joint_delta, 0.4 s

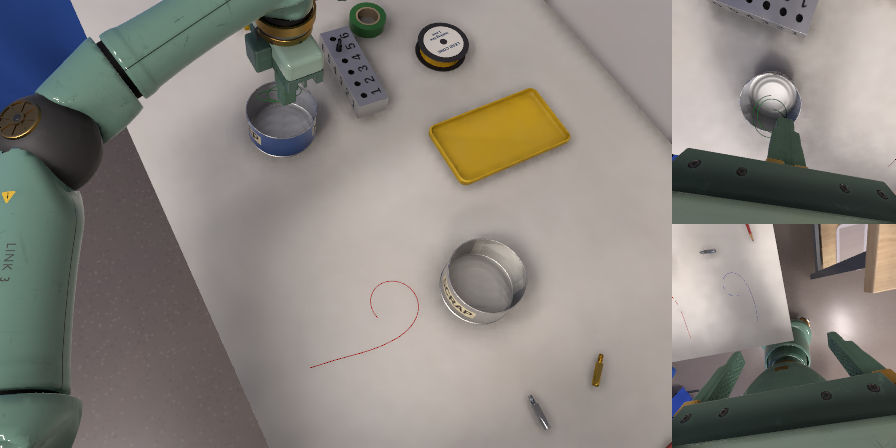R joints 141 26 -89 109 -93 116 -134, 406 -69 270, 0 0 -100, 0 -100 0, 110. L joints 106 71 -78 64 129 -125 34, 519 596 115, 0 0 -100, -3 -100 0, 0. Torso joints 191. Base. Camera 304 157 732, 26 35 -90, 87 -49 6

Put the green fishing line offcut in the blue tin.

L404509504511435639425501 B500500500
